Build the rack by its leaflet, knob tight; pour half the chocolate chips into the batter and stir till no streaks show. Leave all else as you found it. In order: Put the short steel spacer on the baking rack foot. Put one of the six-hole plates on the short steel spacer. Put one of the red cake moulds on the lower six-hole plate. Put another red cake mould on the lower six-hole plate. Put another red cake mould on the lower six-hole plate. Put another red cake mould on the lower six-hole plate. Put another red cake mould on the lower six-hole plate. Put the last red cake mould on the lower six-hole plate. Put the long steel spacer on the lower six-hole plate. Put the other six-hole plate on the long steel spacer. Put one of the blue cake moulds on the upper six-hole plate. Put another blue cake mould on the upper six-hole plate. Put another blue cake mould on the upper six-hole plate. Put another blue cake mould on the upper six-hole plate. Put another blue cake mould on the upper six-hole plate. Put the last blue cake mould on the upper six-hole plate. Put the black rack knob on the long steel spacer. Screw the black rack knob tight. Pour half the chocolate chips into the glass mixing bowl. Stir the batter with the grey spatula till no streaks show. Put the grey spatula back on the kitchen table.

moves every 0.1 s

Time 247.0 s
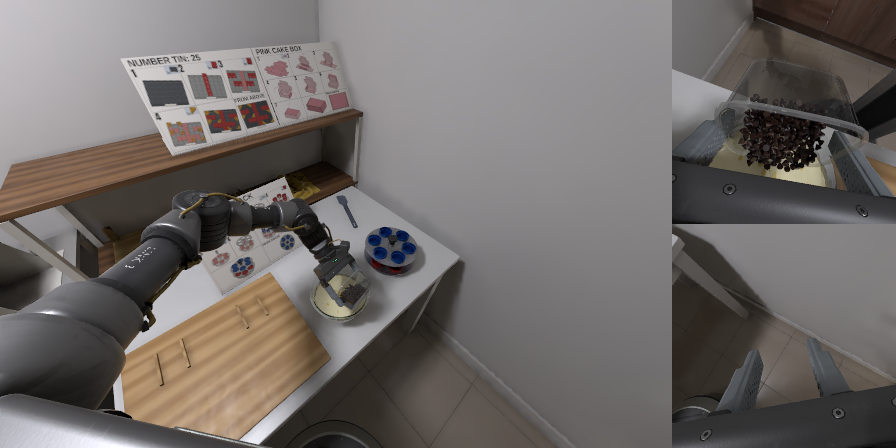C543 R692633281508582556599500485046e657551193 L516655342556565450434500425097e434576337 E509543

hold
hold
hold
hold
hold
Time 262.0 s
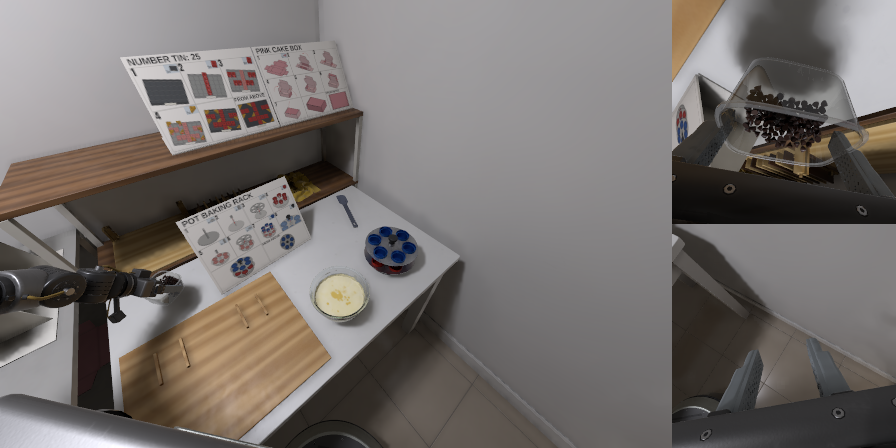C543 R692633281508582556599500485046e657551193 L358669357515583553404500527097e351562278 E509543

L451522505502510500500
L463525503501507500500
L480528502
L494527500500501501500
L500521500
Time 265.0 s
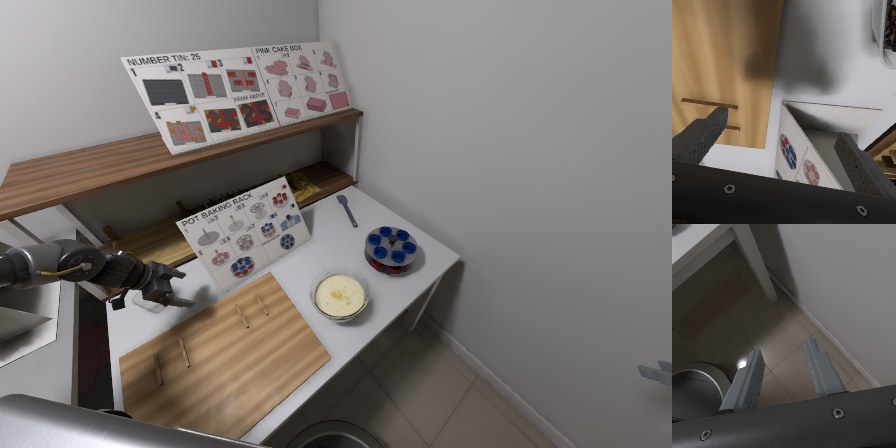C543 R666636290489584553598500521042e658551197 L386662349532591527444495583110e352559282 E509543

R448508517498479500500 L547495488496521505500
R448508516499479500500 L547495488496521504500
R448507516499479500500 L547494488496521504500
R447508516499479500500 L547493489496521504500
R448508516499479499500 L546494488496520505500
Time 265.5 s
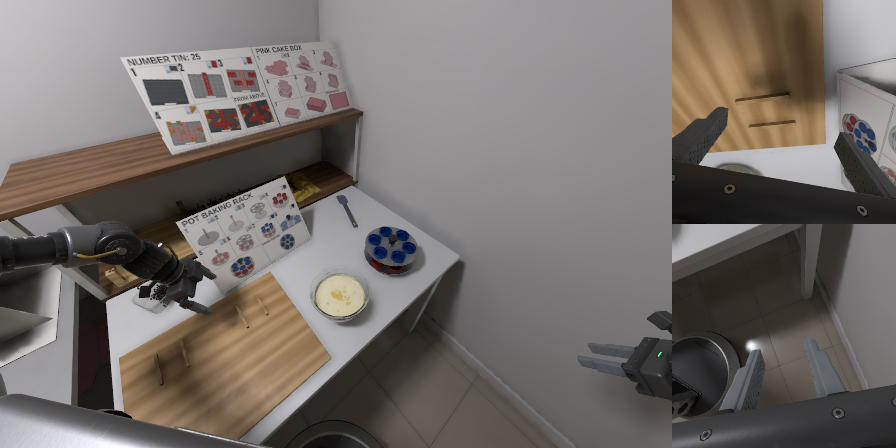C543 R641640298472585545585500553042e661553209 L408659343532594510477497597110e357557293 E509543

R449508516499479499500 L546494488497520505500
R449507516499479499500 L546494489498521505500
R449507516499479499500 L545494490500521505500
R448507515499479499500e501508547 L546494490502521505500
R449507516499479499500 L546494490502521505500
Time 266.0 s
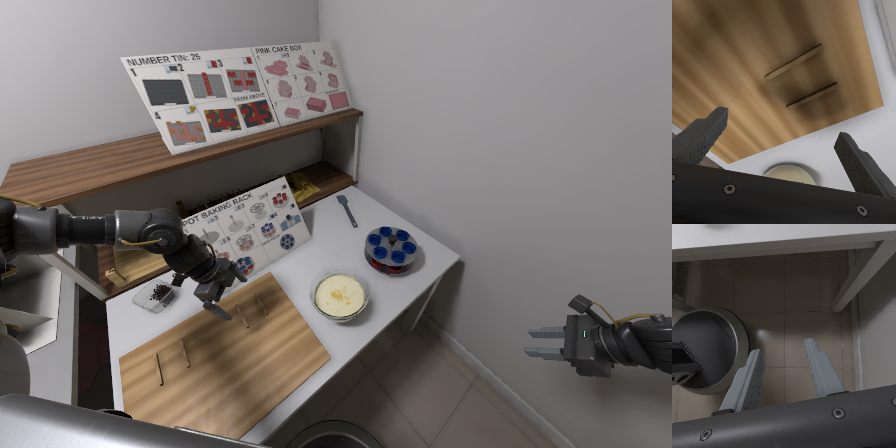C543 R616644305460586531561499579042e663558228 L431657338525597500511497599110e368556308 E509543

R449507516499479499500 L546493490502521505500
R449508515499480499500 L546494490502521506500
R455507514499482499500 L545493490503520506500
R464505511499485499500 L546493490503520505500e549493534
R475504507499489499500 L545493490503520505500
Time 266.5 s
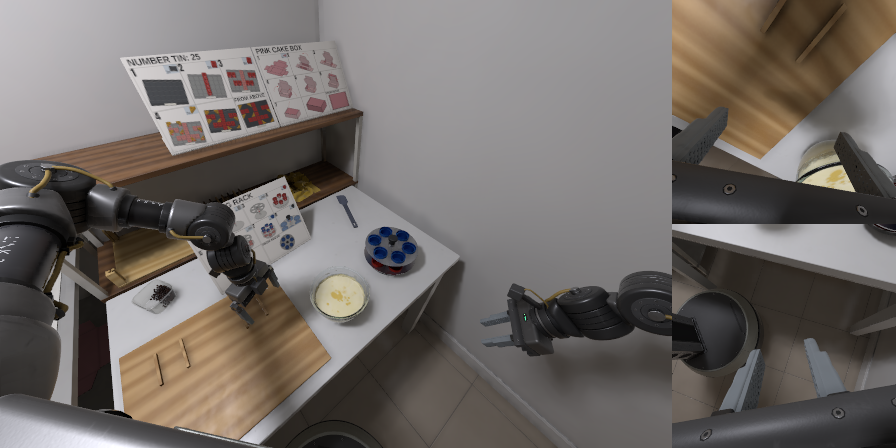C543 R594648311455588517534500594042e659562251 L453654333515599498545495589110e388554325 E509543

L545493490502521505500
L546493490502521505500
L546493491502521505500
L546493490503521505500
L545493491503520505500
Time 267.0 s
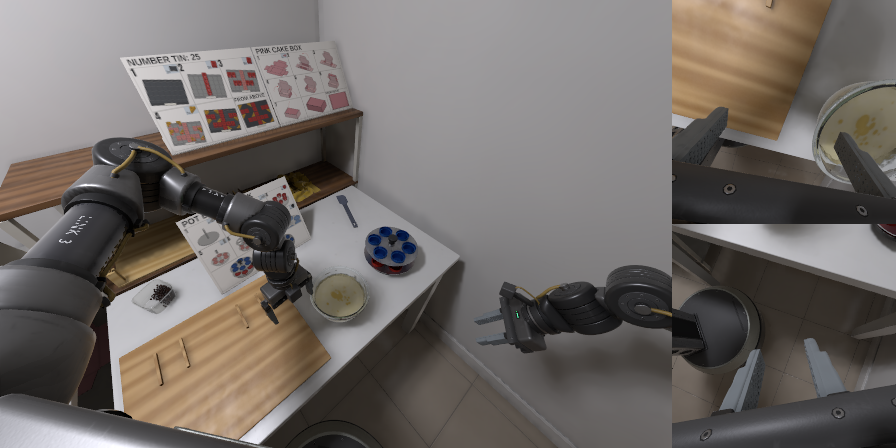C543 R592648312455588515532500595042e658563255 L475650329505600498573497568110e416551338 E509543

R499500500 L541494492502519505500e562491509
Re500497501 L533495494502515504500
L523497495501511503500
L511498497501505501500
hold
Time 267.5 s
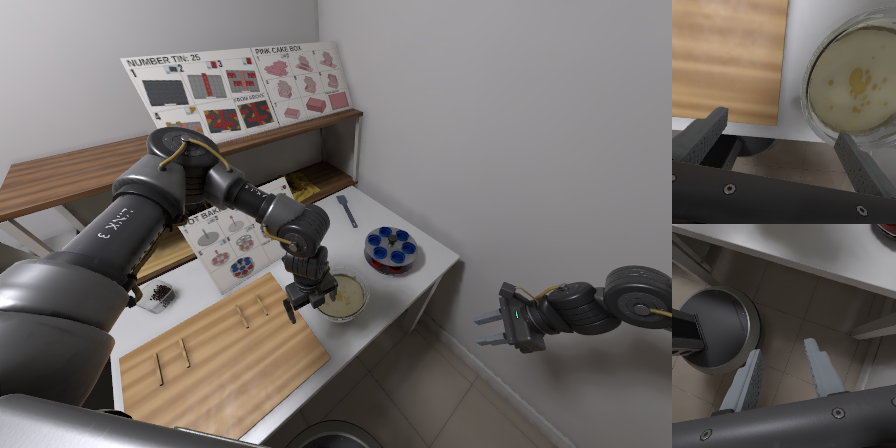C543 R592648312455588515532500595042e657562256 L487649327500600500585500552110e437548340 E509543

hold
hold
hold
B503500505
B508500515
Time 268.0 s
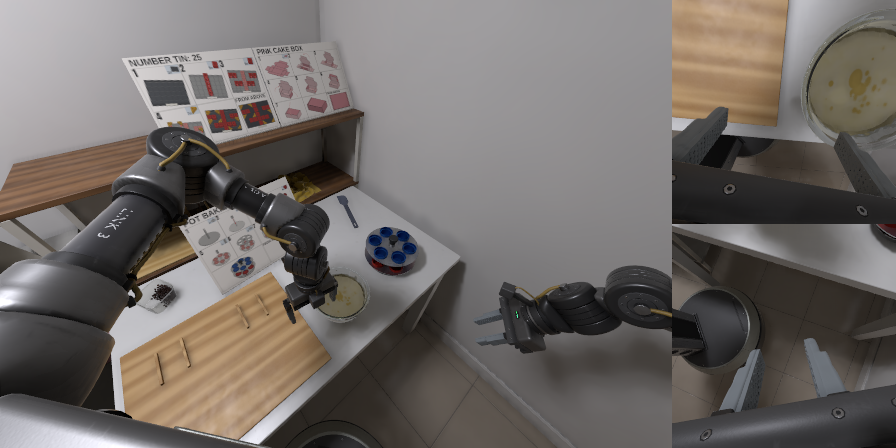C543 R592648312455588515532500595042e657562255 L487649327500600500585500553110e437548341 E509543

B515500529
B522501543
R498500504 L498501503 B529501554
R498500503 B534502564
B538502570
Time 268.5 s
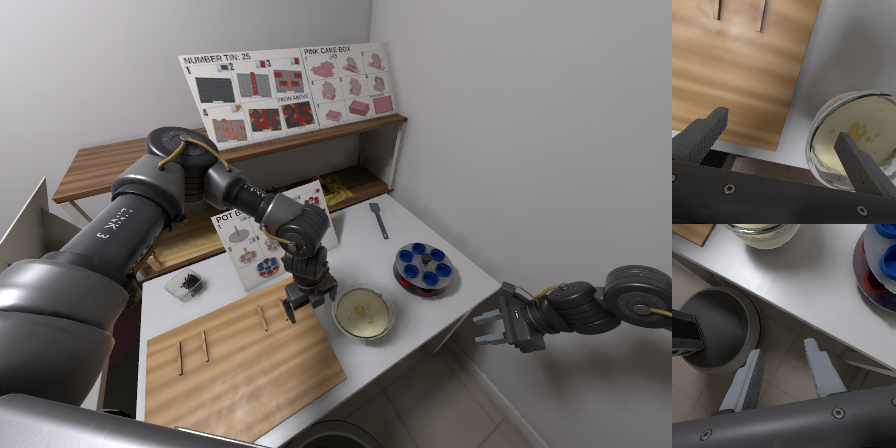C543 R592648312454588515532500595042e658562249 L487649327500600500585500553110e440548340 E509543

R499500500500499500500 L499500500 B541503577
B542503579
R498500501 B542503580
B541503577
L499500499 B540503574
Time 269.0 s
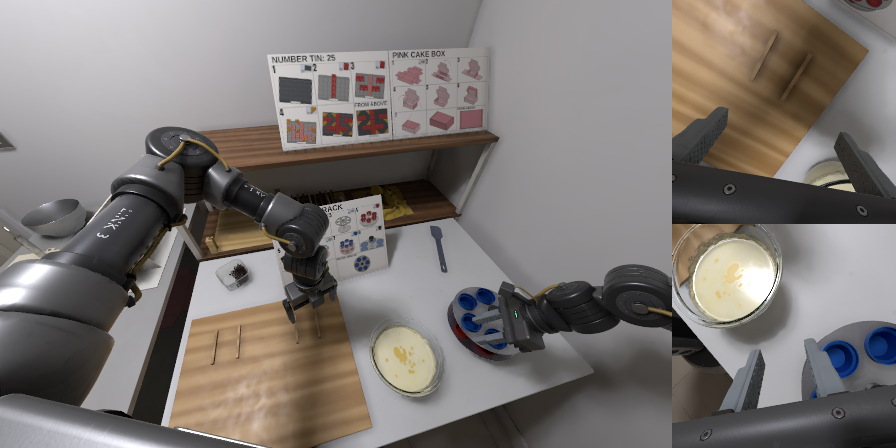C543 R592648312454588515531500595042e658562250 L487649327500600500585500553110e440548340 E509543

R500499499 B536502567
B531502557
B526502548
B520501536
R500499498 L501499498 B512501520
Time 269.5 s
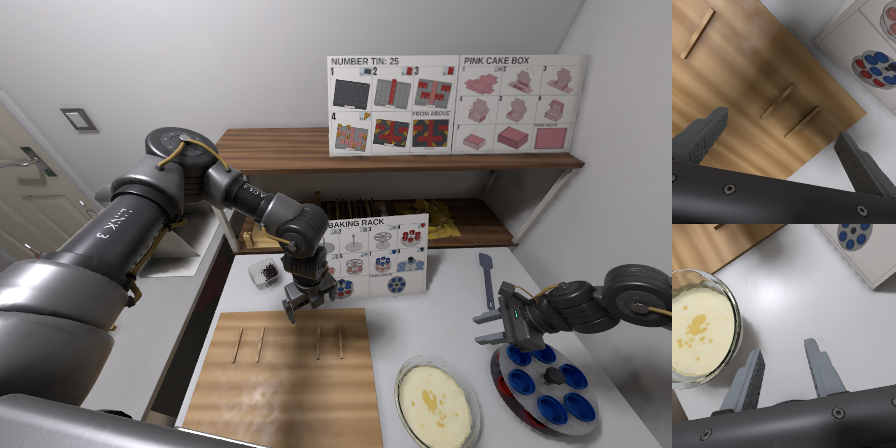C543 R592648312454588514531500595042e658562254 L487649326500600500585500553110e438548339 E509543

R501500497 B505500508
R502499496501501500500
L501498498
hold
hold
